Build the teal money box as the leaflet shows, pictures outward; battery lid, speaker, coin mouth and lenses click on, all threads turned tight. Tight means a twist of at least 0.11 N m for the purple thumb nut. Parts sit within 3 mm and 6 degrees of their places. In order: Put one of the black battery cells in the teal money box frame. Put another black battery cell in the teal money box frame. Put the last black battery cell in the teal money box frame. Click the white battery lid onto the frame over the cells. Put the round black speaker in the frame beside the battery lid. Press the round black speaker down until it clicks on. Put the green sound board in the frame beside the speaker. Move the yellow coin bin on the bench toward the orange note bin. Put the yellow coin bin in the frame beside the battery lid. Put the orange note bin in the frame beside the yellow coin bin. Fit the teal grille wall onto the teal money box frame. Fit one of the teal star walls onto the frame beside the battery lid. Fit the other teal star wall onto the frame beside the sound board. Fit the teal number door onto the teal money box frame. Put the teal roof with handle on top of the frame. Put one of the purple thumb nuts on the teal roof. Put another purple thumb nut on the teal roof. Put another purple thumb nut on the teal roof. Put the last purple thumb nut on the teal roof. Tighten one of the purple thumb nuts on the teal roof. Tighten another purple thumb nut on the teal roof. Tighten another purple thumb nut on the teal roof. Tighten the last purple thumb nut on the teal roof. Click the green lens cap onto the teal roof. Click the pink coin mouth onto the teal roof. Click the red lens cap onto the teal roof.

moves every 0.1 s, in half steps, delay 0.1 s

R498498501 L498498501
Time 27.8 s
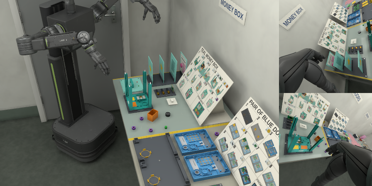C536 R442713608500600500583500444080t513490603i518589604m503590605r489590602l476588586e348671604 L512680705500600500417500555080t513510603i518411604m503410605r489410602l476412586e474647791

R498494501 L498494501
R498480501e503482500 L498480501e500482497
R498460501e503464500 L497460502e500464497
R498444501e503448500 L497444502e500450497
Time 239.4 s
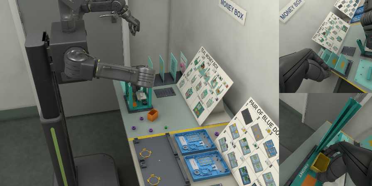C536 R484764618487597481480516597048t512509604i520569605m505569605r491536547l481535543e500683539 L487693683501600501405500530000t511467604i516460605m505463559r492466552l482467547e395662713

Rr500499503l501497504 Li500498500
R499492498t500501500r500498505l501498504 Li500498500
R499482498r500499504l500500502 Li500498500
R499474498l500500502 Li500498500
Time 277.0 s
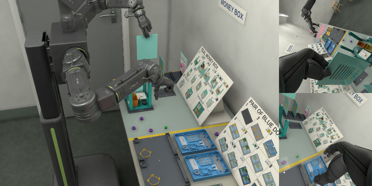C536 R521695522500600500576500564061t513502604i520577605m505576605r491534555l482533550e447662459 L504683651535594497491506599000t513466604i520455605m505455605r492465547l482465543e425655711

L452494473500548500500
L452494473500548500500
L453494474500548500500
L454494473498548501500
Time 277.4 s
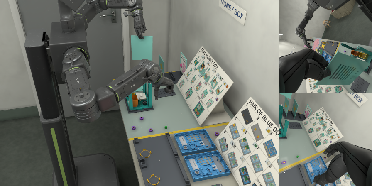C536 R521695522500600500576500564061t513502604i520577605m505576605r491534555l482533550e447662459 L496682646533594488519506598000t513466604i520455605m505455605r492465547l482465543e427656710

L454494473498548501500
L454492473498548501500
L452492473498550501500
L452494473501550502500e521488492
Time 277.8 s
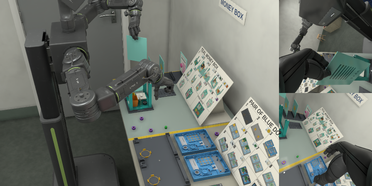C536 R521695522500600500576500564061t513502604i520577605m505576605r491534555l482533550e447662459 L489681642528594479546506589000t513466604i520455605m505455605r492465547l482465543e430656710

L452496473501548502500e519468489
L456502475500546500500e518456487
L463514479498538501500e515468490
L472528485498528501500e510482493
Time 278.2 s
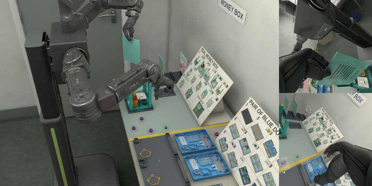C536 R521695522500600500576500564061t513502604i520577605m505576605r491534555l482533550e447661459 L481681637521594472568506573000t513466604i520455605m505455605r492465547l482465543e432651708

L483526493500516500500e508498497
Le506504498
hold
hold
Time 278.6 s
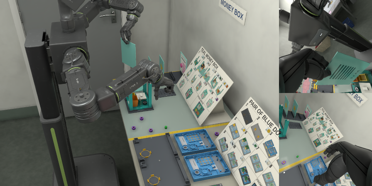C536 R521695522500600500576500564061t513502604i520577605m505576605r491534555l482533550e447661459 L479684635518594470575507566000t513466604i520455605m505455605r492465547l482465543e433651708

hold
B500500499
B501503492
B503508479
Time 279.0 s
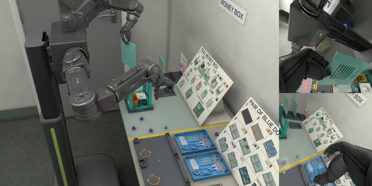C536 R521695522500600500577500564061t513502604i520577605m505576605r491534555l482533550e446661459 L479684635518594470575507566000t513466604i520455605m505455605r492465547l482465543e434651708

B506513464
B508517452
B510521441
B511524433
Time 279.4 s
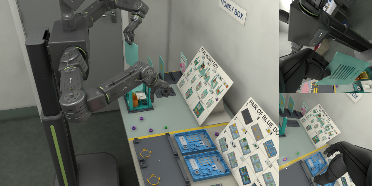C536 R514695514500600500584500555061t513502604i520577605m505576605r491534555l482533550e431661462 L486684632514594468582507557000t513466604i520455605m505455605r492465547l482465543e453651709

B512526428
B512526427
B511525430
R498498501 B510523435
